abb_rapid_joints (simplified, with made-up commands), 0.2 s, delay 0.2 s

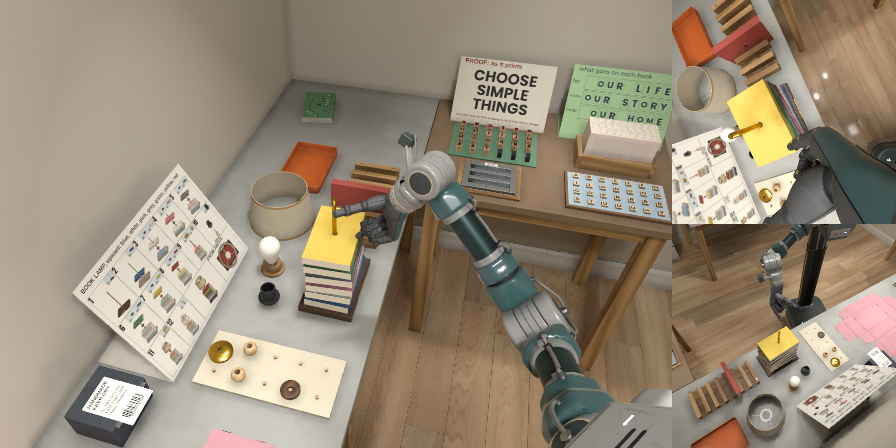R joints 33 56 10 86 59 -97 129, 577 -489 309, 78 47 -42, -16 -49 -85, 71, tips 15 -12 123, 15 105 124, 6 43 76, -10 40 66, -21 39 60. Torso joints 718. Base. Camera 190 185 1054, 38 -61 -69, -86 -52 -1
MoveAbsJ [32.8,55.7,9.7,86.3,58.9,-97.4,129.2], v10, fine, tool0;
g_MoveTo 71.1;
Set_thumb [15.0,-11.8,123.1];
Set_index [15.0,105.1,123.8];
Set_middle [6.1,43.4,75.6];
Set_ring [-9.6,40.4,65.9];
Set_little [-21.4,39.1,59.6];
Set_torso [717.7];
Set_base [0.0,0.0,0.0];

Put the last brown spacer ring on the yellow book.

MoveAbsJ [34.8,55.2,6.1,87.9,57.7,-98.1,128.4], v100, fine, tool0;
g_MoveTo 51.8;
Set_thumb [15.0,1.3,124.1];
Set_index [14.9,88.4,122.4];
Set_middle [6.3,43.3,75.0];
Set_ring [-9.7,40.5,65.9];
Set_little [-20.8,38.8,59.7];
Set_base [0.0,-0.1,0.0];
